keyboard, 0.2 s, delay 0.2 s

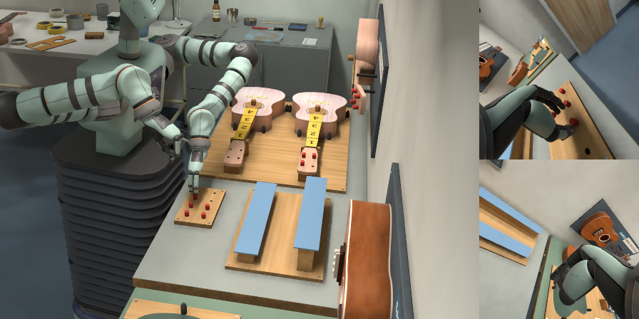R -153 647 1158, 0 100 0, 84 0 -54, 0, tips 17 37 67, 15 39 104, 5 37 62. L -120 889 1415, 0 100 0, 2 0 100, 30, tips 12 -18 104, 20 -60 105, 5 -61 105. Base. Camera 934, 1 49 87, 100 -2 0

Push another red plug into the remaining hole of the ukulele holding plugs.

-
